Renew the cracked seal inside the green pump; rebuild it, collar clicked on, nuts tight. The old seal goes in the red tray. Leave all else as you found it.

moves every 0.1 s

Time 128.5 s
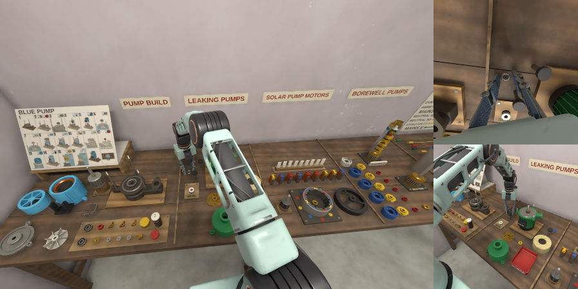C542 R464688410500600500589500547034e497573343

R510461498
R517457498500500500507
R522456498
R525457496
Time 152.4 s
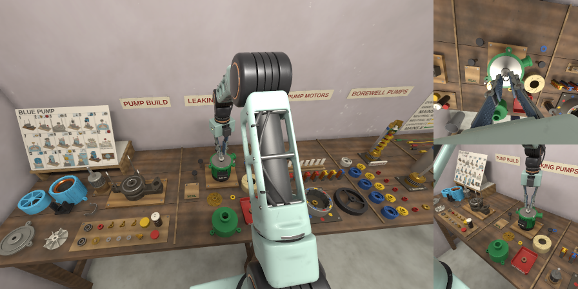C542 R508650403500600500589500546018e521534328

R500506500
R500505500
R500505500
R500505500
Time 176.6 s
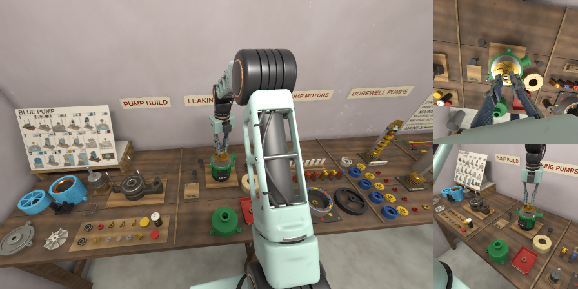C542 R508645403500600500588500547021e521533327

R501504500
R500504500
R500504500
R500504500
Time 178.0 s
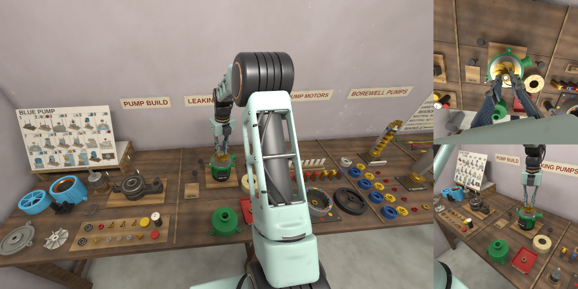C542 R508648404500600500588500547021e521534329

R500513500
R500514500
R500515500
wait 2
R500516500
R500518500
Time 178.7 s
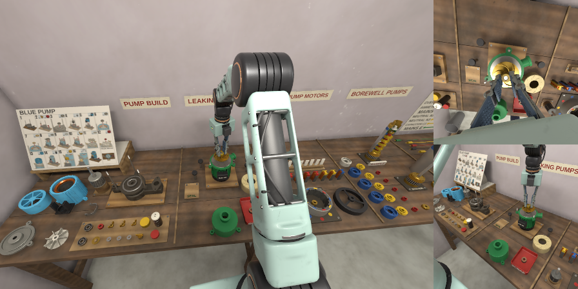C542 R508649404500600501588500547021e521534330

R500519500
R500520500
hold
hold
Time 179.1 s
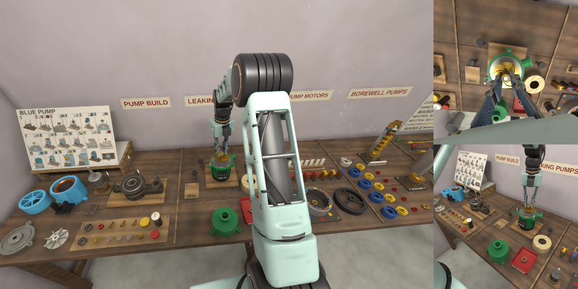C542 R508649404500600501588500547021e521535330

hold
R500510500
R500503500
R500500500
R500498500
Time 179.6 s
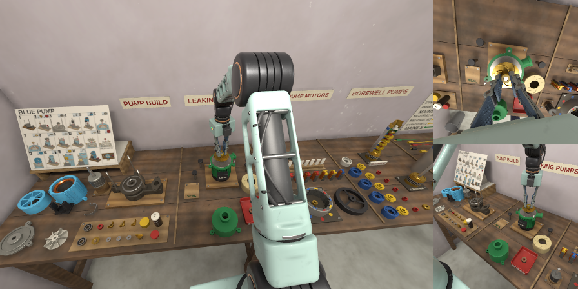C542 R508649403500600500588500547021e521534328

R500497500
hold
hold
R500500500500500500500
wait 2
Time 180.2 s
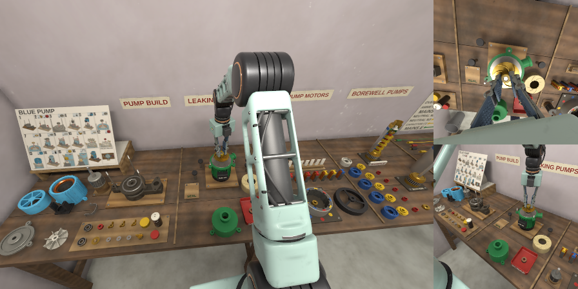C542 R508649403500600500588500547021e521534328

hold
R500500499500500500516
hold
R500500500
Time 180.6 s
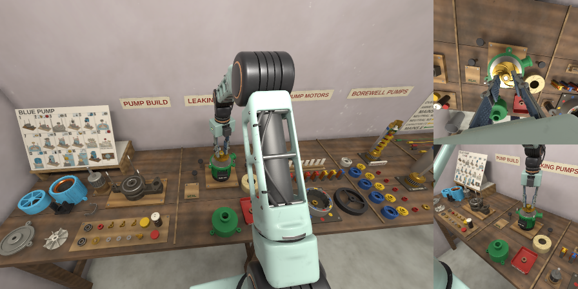C542 R508649403500600501588500547037e521534328

hold
hold
hold
R502491499
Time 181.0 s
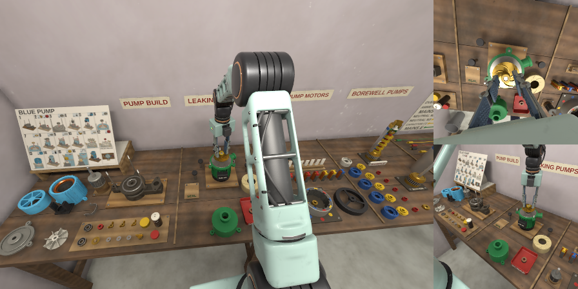C542 R508649403500600500588500547037e521534328

R505482498499501500500
R515482494500503500500
R526489490500506500500
R536496486500508500500
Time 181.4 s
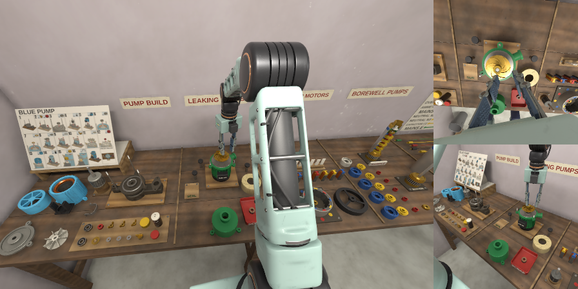C542 R517642400500600500591500541037e524530324

R542502484500508500500
R543511483499508500500
R542519484499509500540
R536528486500509500540
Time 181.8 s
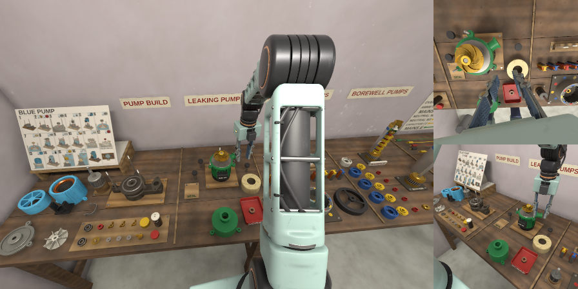C542 R535648393499600500596501528040e531527321

R531535487500508499540
R524539490500508499540
R519542493500508500540
R513545495500508500540
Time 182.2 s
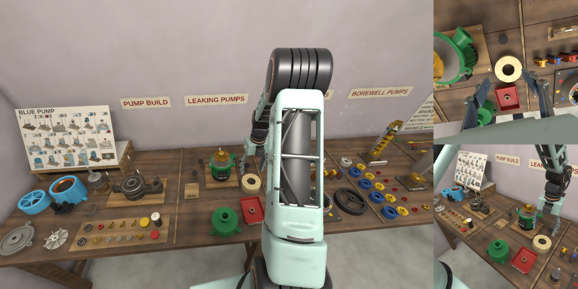C542 R545667389500600500599500516092e536532327

R508544497500508500500
R504537498500506499500
R502528499
R500514500501501500500
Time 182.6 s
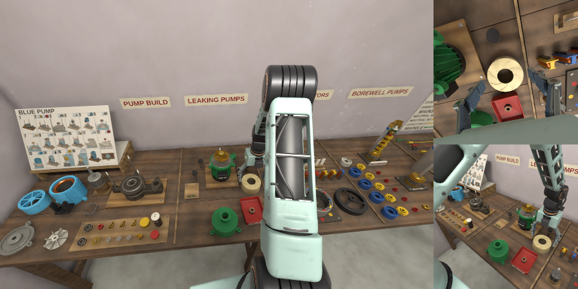C542 R547681388500600500600500509111e537541334

hold
hold
hold
R500508500
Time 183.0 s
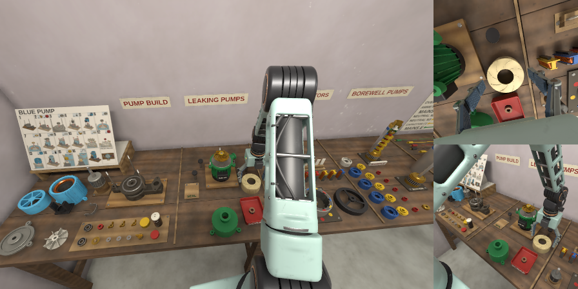C542 R547682388500600500600500509111e537542335

R499516500
R499517500
R500514500
R500507500
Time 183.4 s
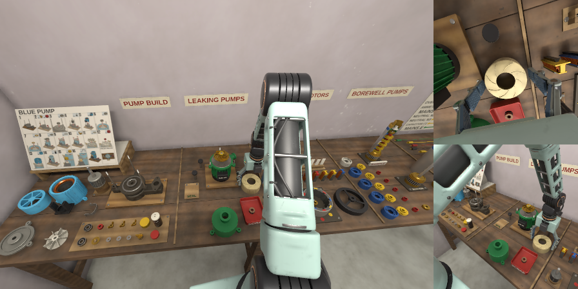C542 R547689388500600500600500509111e538546338

hold
R500500500
R500500500500500500481
hold
hold
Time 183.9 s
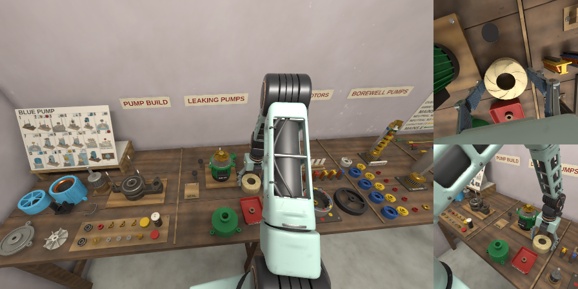C542 R547689388500600500600500509103e538547338

hold
hold
hold
R500500500500500500493
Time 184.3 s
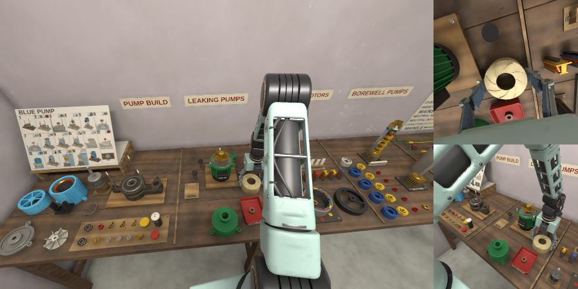C542 R547689388500600500600500509097e538547338

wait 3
R500500500500500500504
hold
hold
R500485500
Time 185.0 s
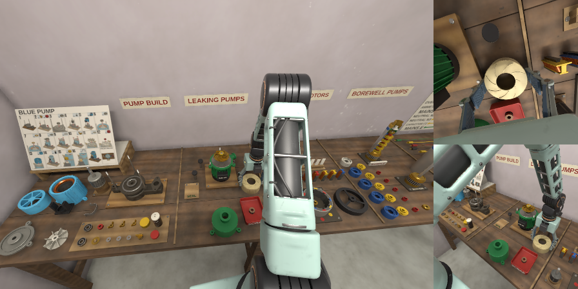C542 R547689388500600500600500509097e538547338

R500469500
R499456500
R497450501
R494447503
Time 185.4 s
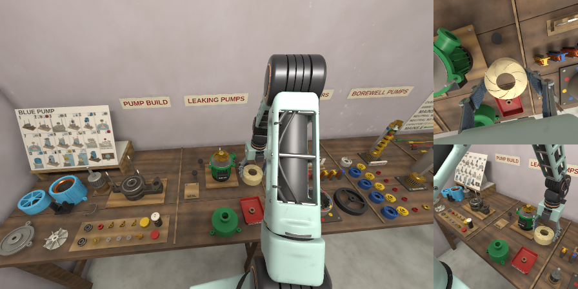C542 R546668388500600501600500509097e536535330

R491448504
R486450506
R481451508
R475456510
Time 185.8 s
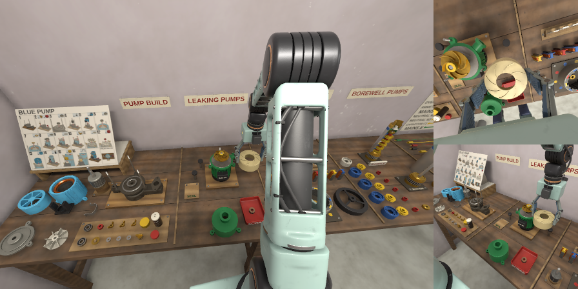C542 R539646391500600500600500509097e532526320

R468463513
R460473516
R454484518
R454498518
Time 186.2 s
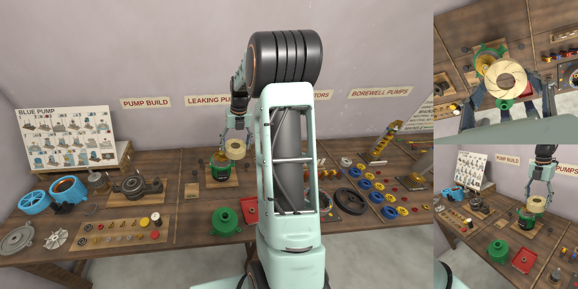C542 R521636398500600500600500509097e525525319

R456508518
R468514513
R480514508
R492508504
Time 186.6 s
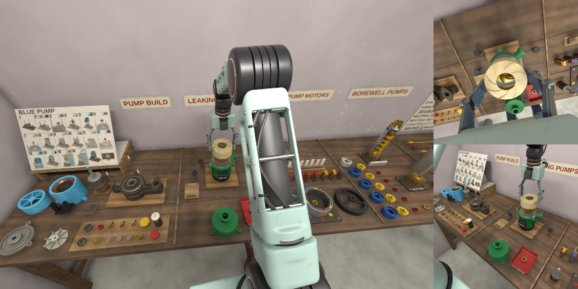C542 R508641403500600500600500509097e519531325

hold
hold
hold
R500506499
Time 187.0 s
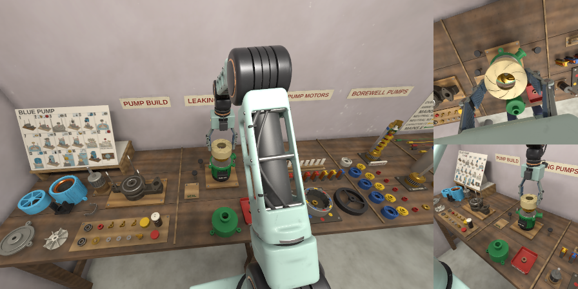C542 R508641403500600500600500509097e519531325

R500514499
R500523499
R500526500
R500521500
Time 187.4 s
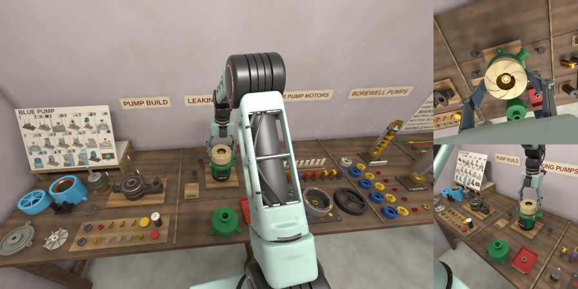C542 R508651403500600500600500509097e518535328

R500514499
R500509500
R500506500
hold
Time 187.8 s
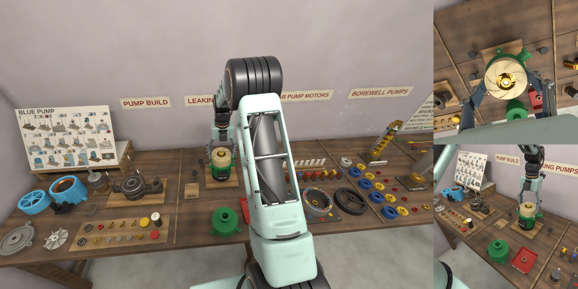C542 R508655403500600500600500509097e518537330

hold
R500501500500500500514
hold
hold
hold
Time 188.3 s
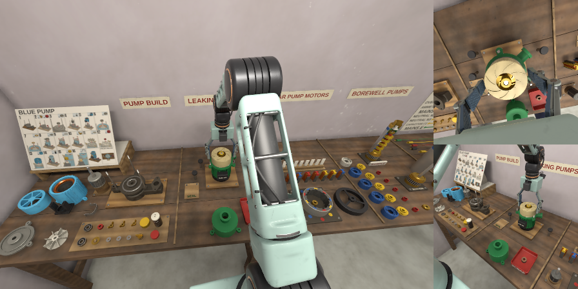C542 R508655403500600500600500509111e518537330

hold
hold
R500486500
R500473498
R501472490
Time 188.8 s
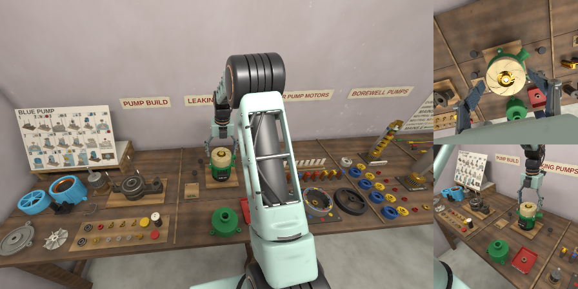C542 R508651403500600500600500509111e518534327

R501481479500500500460
R502491465500500500460
R502500453500500500460
R502507447499500500460
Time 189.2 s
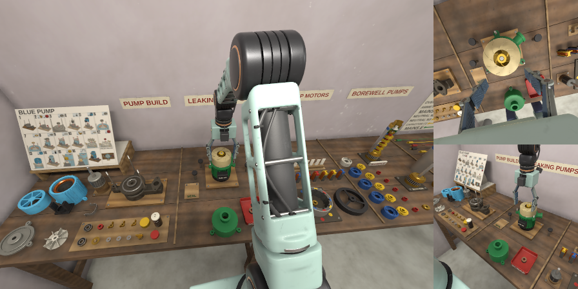C542 R509645391500600501600500509097e519524317

R502512446499500499468
R503516447
R503518447499500500500
R503520448
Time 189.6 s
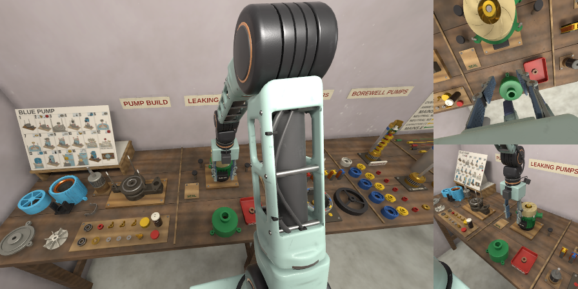C542 R510650368500600501600500509058e520516306

R502521450
R502524451
R502527454
R501526466
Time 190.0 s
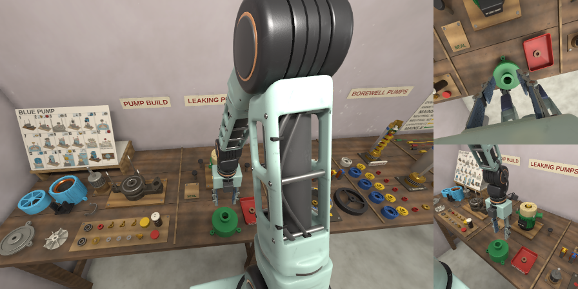C542 R510662343500600501600500509058e519515302

R501523478
R501514489
R500504497
hold
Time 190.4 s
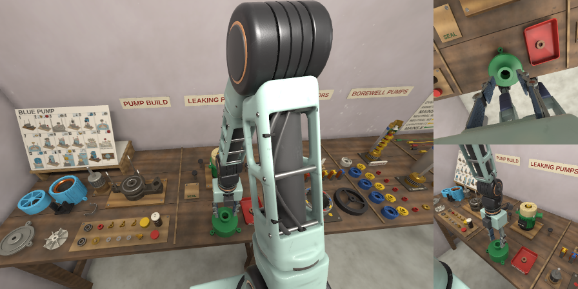C542 R511669337500600500600500509058e518517306

hold
R499510501500501500500
R499519501
R499520501
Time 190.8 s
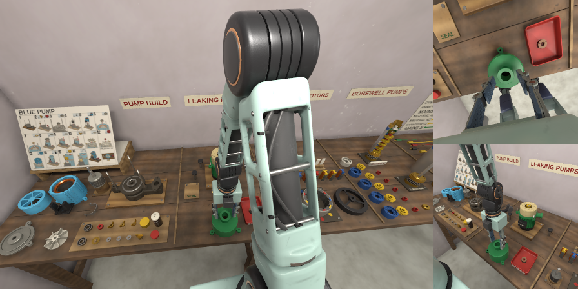C542 R510673337500600500600500508058e516520310

R500515500
R500508499
hold
R500500500
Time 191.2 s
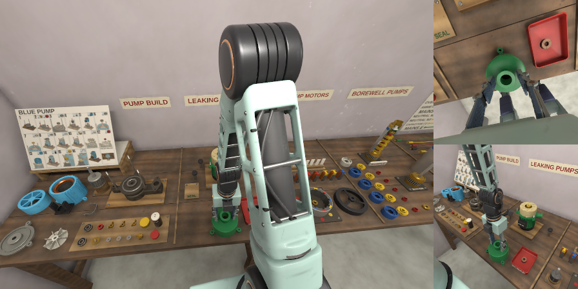C542 R510677337500600500600500508058e515522314

R501500500500500500475
hold
R500500500
hold
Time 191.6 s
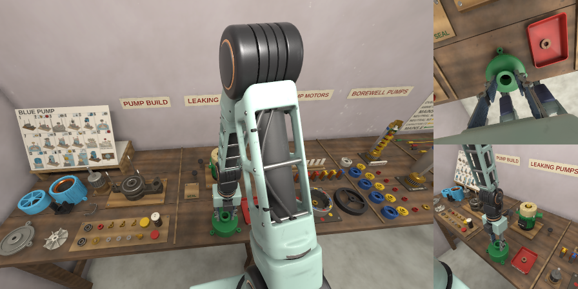C542 R510677337500600500600500508045e516522314

hold
hold
hold
hold
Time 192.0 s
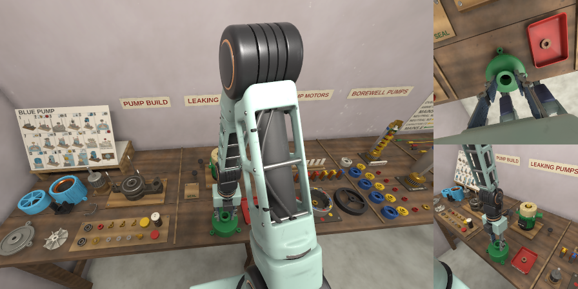C542 R510677337500600500600500508044e516522314

R500484501
R500468502
R500455505
R499448510
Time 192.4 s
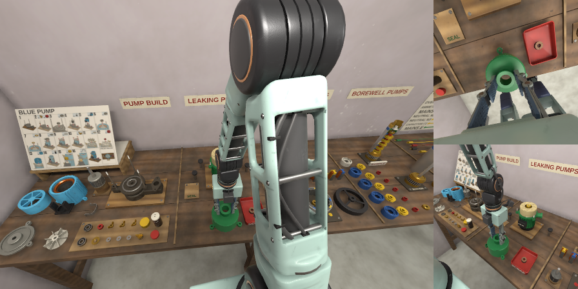C542 R510662339500600500600500508044e518515303

R499446518
R499449525
R499455532
R499460537
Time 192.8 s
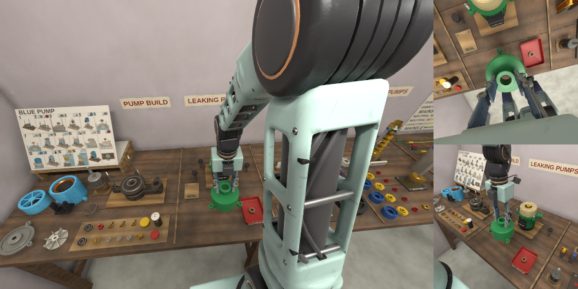C542 R510641350500600499600500508044e523509290

R498464543
R498469547
R498475550
R498479552
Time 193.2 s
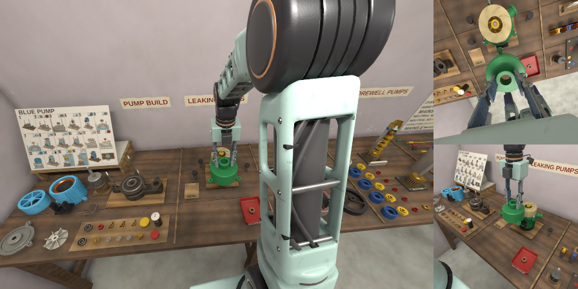C542 R509628371500600499600500508044e522512296

R498485553
R498489556
R497497554
R497503549502499500500
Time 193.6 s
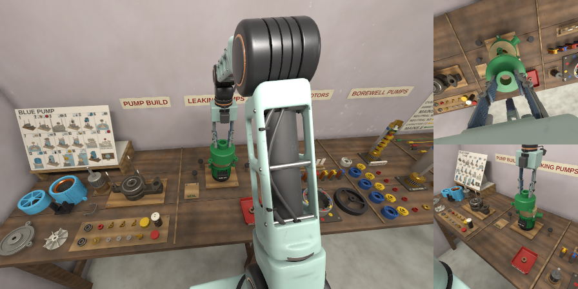C542 R509625392500600498600500508044e520521312

R498509536
R499512522
R500508509
R500501502
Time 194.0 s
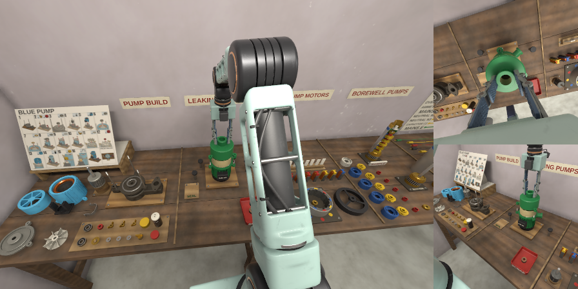C542 R508630403500600500600500509044e519528321

hold
hold
hold
R499501499
R499503499500499500500
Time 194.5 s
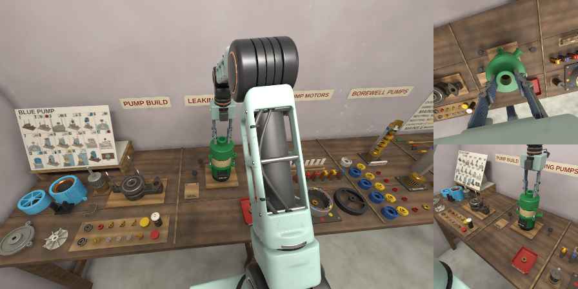C542 R508630403500600500600500509044e519528321

R500504500
R500504500
R500504500
R500504499
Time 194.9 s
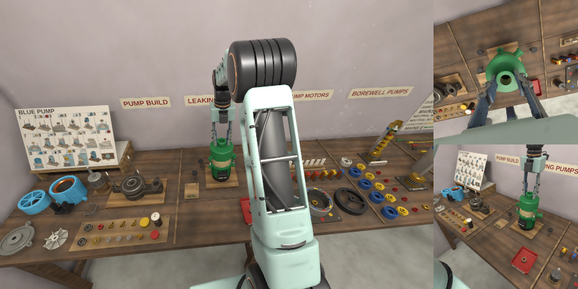C542 R508632403500600500600500510044e518528322

R500504500
R500504500
R500504500
R500503499
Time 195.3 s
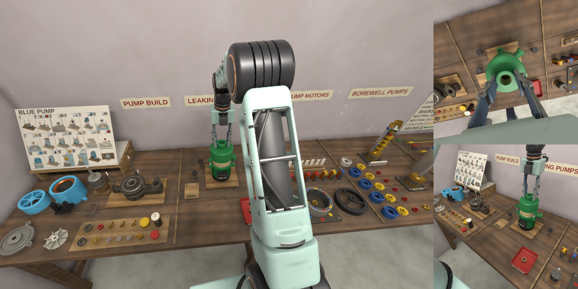C542 R508635403500600500600500510044e518529323

R500503500
R500504500
R500504500
R500504499
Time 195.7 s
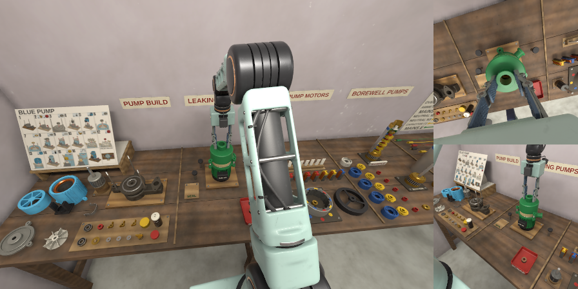C542 R508637403500600500600500510044e518530323

R500504499
R500505500
R500504500
R500504500
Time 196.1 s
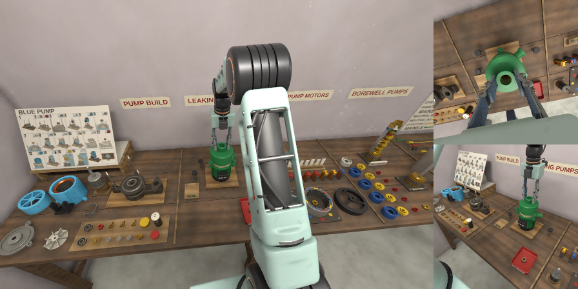C542 R508640403500600500600500510044e518531324

R500504500
R500504500
R500503499
R500503499
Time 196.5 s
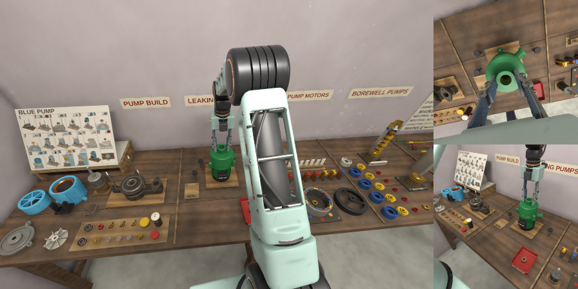C542 R508642403500600500600500510044e518531325

R500504500
R500504500
hold
hold
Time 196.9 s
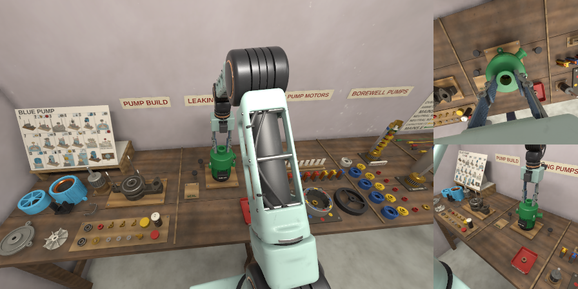C542 R508644403500600500600500510044e518532326

hold
hold
R500501500500500500513
hold
